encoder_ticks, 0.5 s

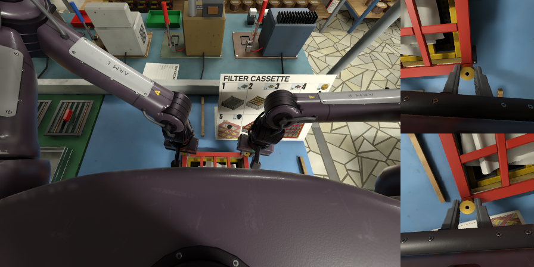R joints 88 53 -116 132 -70 -19 -2, 299 -187 85, 0 0 -100, 20 98 0, 25. L joints 106 14 -130 125 -52 -6 3, 302 64 86, 0 0 -100, 18 98 0, 23. Torso joints 839. Base. Camera 115 -2 668, 42 0 -91, 1 -100 0
3051,2651,734,3548,1252,1837,2021,25,3249,2204,573,3468,1455,1975,2083,23,839,0,0,2048

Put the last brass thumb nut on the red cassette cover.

3013,2656,778,3544,1227,1829,2740,0,3252,2202,571,3469,1459,1976,1372,0,838,0,0,2048
